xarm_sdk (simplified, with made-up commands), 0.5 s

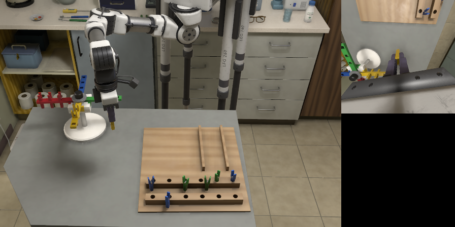R 796 -9 245, -1 0 -100, 75 67 0, 8. Base. Camera 1532 569 1030, -69 -34 -64, -44 90 0
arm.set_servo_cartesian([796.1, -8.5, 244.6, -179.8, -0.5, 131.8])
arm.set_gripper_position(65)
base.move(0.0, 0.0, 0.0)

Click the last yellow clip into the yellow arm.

arm.set_servo_cartesian([803.8, -137.8, 255.4, -179.3, -0.3, 123.4])
arm.set_gripper_position(42)
base.move(-0.1, 0.1, 0.0)
